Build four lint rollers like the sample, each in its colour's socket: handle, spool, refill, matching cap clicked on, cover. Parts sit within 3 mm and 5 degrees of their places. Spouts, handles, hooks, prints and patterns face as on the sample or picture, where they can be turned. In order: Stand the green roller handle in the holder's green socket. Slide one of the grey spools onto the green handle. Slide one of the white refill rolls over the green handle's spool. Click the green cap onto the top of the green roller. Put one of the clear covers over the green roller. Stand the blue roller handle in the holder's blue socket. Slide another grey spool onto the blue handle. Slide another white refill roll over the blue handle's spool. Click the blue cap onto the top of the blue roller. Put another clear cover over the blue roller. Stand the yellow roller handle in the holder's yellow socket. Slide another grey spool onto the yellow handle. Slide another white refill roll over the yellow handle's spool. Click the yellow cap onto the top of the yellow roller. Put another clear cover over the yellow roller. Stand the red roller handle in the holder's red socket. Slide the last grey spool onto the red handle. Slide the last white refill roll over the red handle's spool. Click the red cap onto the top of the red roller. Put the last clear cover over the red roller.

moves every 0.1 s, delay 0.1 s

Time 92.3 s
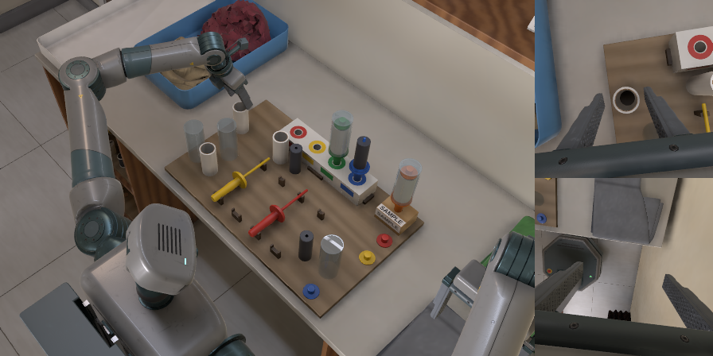C552 R587747352500600500568500427128e544712287 L481829576525594523568500426064e383768532

hold
L499499499
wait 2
L499503499
L499509499
L499519499
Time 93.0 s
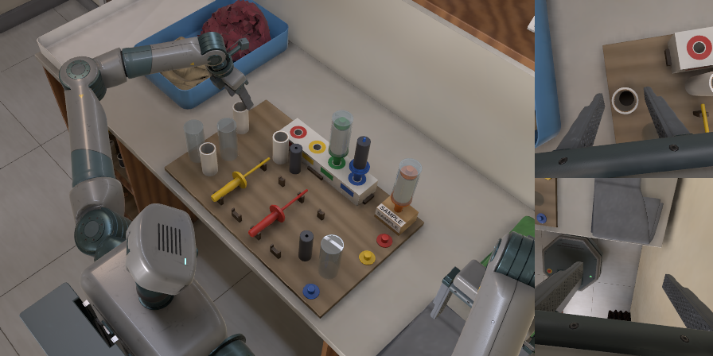C552 R587747352500600500568500427128e544712287 L481829576525594523568500426064e383768532

L499527499
L499529499
L499525499e501505501
L499518499e502503501
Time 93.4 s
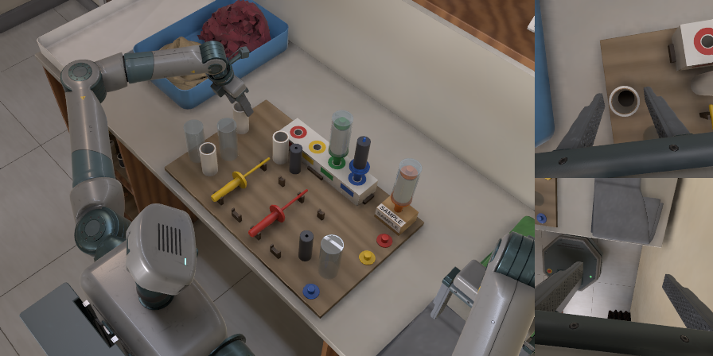C552 R587747352500600500568500427128e544712287 L481837576525594523568500426064e383771533

L500512499
L500507499
hold
hold
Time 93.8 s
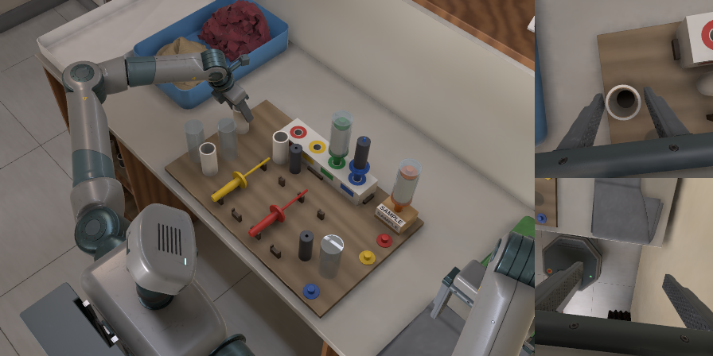C552 R587747352500600500568500427128e544712287 L481843576525594523568500427064e383772533

L499499499500500500480
hold
hold
hold
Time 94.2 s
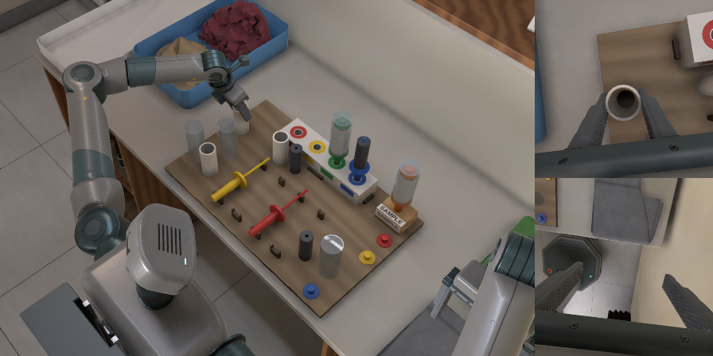C552 R587747352500600500568500427128e544712287 L481844576525594523568500427047e383773533

hold
L499493499
L500486499
L502472496
